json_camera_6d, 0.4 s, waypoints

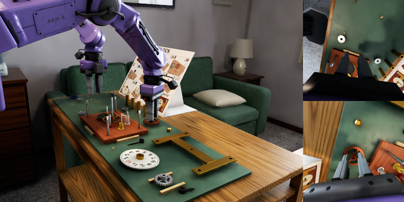R 2 54 958, -2 96 29, -46 25 -85, 26. L -227 -42 1024, -3 96 29, 74 -18 65, 26. Base. Camera 1179, 3 -95 -30
{"right": {"position": [0.002, 0.054, 0.958], "rotation": [0.888, 0.155, -0.433, -0.459, 0.250, -0.852], "gripper": 0.026}, "left": {"position": [-0.227, -0.042, 1.024], "rotation": [-0.675, -0.234, 0.700, 0.738, -0.180, 0.651], "gripper": 0.026}, "base": [0.000, 0.000, 0.000]}

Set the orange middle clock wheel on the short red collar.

{"right": {"position": [0.002, 0.062, 0.961], "rotation": [0.888, 0.155, -0.433, -0.459, 0.253, -0.852], "gripper": 0.026}, "left": {"position": [-0.322, -0.045, 1.163], "rotation": [-0.596, -0.252, 0.762, 0.802, -0.160, 0.575], "gripper": 0.026}, "base": [0.000, 0.000, 0.000]}
